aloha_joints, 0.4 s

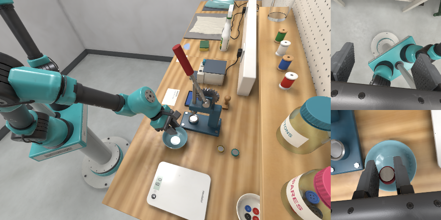R joints 12 25 115 -93 30 -78, 651 -445 992, 45 -34 -82, -60 -80 0, 26. L joints -60 -1 90 -13 83 -163, 333 36 1442, 26 -33 -91, -67 -74 7, 94. Camera 586 -786 1572, 8 61 -79, 95 -28 -12
[-1.040, -0.016, 1.577, -0.234, 1.451, -2.851, 1.00, 0.212, 0.442, 2.015, -1.627, 0.519, -1.366, 0.28]

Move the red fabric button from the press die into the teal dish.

[-1.040, -0.016, 1.577, -0.234, 1.451, -2.851, 1.00, 0.263, 0.503, 2.018, -1.790, 0.497, -1.226, 0.00]
